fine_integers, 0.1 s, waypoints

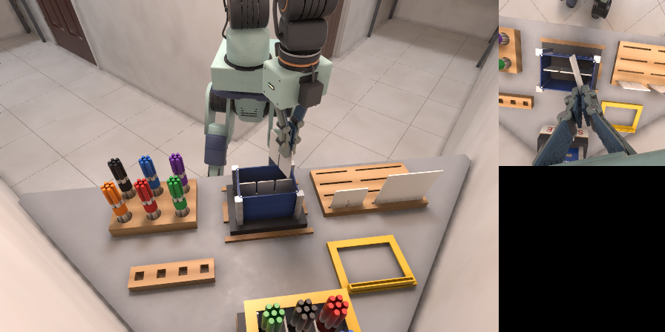R 451 138 222, 0 0 -100, -59 80 0, 2. Base. Camera 887 119 625, -68 -9 -73, -13 99 0
45061,13761,22198,-9818,29841,3,156,0,0,0

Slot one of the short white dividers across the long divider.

47642,9567,22198,-5522,30933,-42,1,-48,18,1
